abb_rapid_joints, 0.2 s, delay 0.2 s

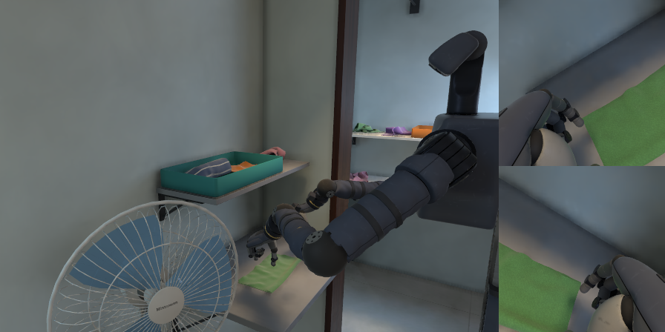R joints 35 30 -52 98 23 -66 55, 567 -101 869, 0 19 -98, 100 1 0, 34, tips 15 13 124, 15 81 126, 6 43 75, -10 40 66, -22 39 59. L joints 44 42 -65 100 33 -56 60, 561 146 870, -2 -19 -98, -100 6 0, 34, tips 15 -13 124, 15 -81 125, 7 -44 74, -10 -40 66, -22 -39 60. Torso joints 764. Base. Camera 19 1109 1419, 52 -83 -21, -85 -53 0
T_ROB_R: MoveAbsJ [34.7,29.9,-51.6,98.2,22.5,-66.0,55.2], vmax, fine, tool0;
T_ROB_R: g_MoveTo 33.5;
T_ROB_R: Set_thumb [14.9,13.4,124.3];
T_ROB_R: Set_index [14.8,80.6,125.7];
T_ROB_R: Set_middle [6.4,43.3,74.6];
T_ROB_R: Set_ring [-10.1,40.3,66.3];
T_ROB_R: Set_little [-21.6,38.8,59.5];
T_ROB_L: MoveAbsJ [44.1,42.4,-65.2,100.1,32.6,-56.1,59.5], vmax, fine, tool0;
T_ROB_L: g_MoveTo 33.6;
T_ROB_L: Set_thumb [14.7,-13.5,124.3];
T_ROB_L: Set_index [15.0,-80.5,125.3];
T_ROB_L: Set_middle [6.6,-43.8,74.4];
T_ROB_L: Set_ring [-10.2,-39.8,65.9];
T_ROB_L: Set_little [-21.6,-39.3,59.8];
Set_torso [763.9];
Set_base [0.0,0.0,0.0];

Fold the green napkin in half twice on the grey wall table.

T_ROB_R: MoveAbsJ [36.6,30.6,-53.9,96.1,26.2,-60.3,46.4], vmax, fine, tool0;
T_ROB_R: g_MoveTo 33.4;
T_ROB_R: Set_index [14.8,80.5,125.7];
T_ROB_R: Set_middle [6.3,42.7,73.9];
T_ROB_R: Set_ring [-10.2,40.7,66.0];
T_ROB_R: Set_little [-21.0,39.0,59.1];
T_ROB_L: MoveAbsJ [45.1,42.2,-65.8,98.5,35.6,-55.2,56.3], vmax, fine, tool0;
T_ROB_L: Set_thumb [14.8,-13.4,124.3];
T_ROB_L: Set_index [15.0,-80.7,124.7];
T_ROB_L: Set_middle [6.6,-43.8,74.5];
T_ROB_L: Set_ring [-10.3,-39.7,65.9];
T_ROB_L: Set_little [-21.4,-39.3,59.8];
Set_base [-0.1,0.0,0.0];
